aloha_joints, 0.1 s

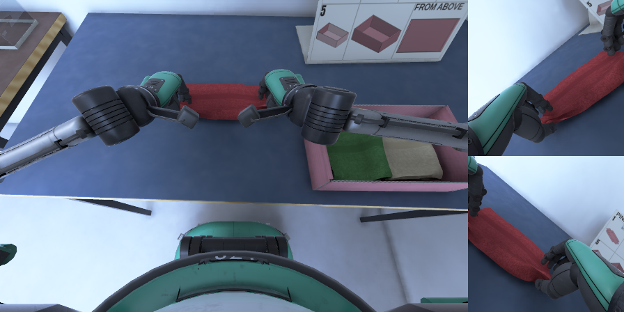R joints 74 56 -80 139 15 -76 80, 474 -80 35, 29 9 -95, 95 13 30, 31, tips 15 24 125, 21 70 127, 4 70 126, -14 71 125, -31 73 112. L joints 43 60 -49 142 15 -72 65, 471 125 32, 27 -9 -96, -95 13 -28, 25, tips 15 -26 125, 22 -63 129, 4 -68 127, -14 -69 124, -31 -70 112. Torso joints 153. Base. Head 0 52. Camera 175 0 387, 40 0 -91, 0 -100 0
[0.754, 1.048, -0.864, 2.470, 0.269, -1.251, 1.127, 0.26, 0.015, -0.026, 0.125, 0.022, -0.063, 0.129, 0.004, -0.068, 0.127, -0.014, -0.069, 0.124, -0.031, -0.070, 0.112, 1.287, 0.973, -1.402, 2.424, 0.258, -1.324, 1.396, 0.32, 0.015, 0.024, 0.125, 0.021, 0.070, 0.127, 0.004, 0.070, 0.126, -0.014, 0.071, 0.125, -0.031, 0.073, 0.112, 0.153, 0.000, 0.000, 0.000, -0.001, 0.906]

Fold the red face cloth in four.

[0.757, 1.050, -0.859, 2.476, 0.276, -1.256, 1.127, 0.63, 0.015, -0.008, 0.124, 0.021, -0.084, 0.125, 0.005, -0.083, 0.125, -0.013, -0.084, 0.122, -0.027, -0.087, 0.110, 1.290, 0.975, -1.398, 2.430, 0.265, -1.328, 1.393, 0.73, 0.015, 0.004, 0.124, 0.021, 0.088, 0.125, 0.005, 0.089, 0.125, -0.013, 0.086, 0.123, -0.029, 0.088, 0.110, 0.153, 0.000, 0.000, 0.000, -0.001, 0.906]
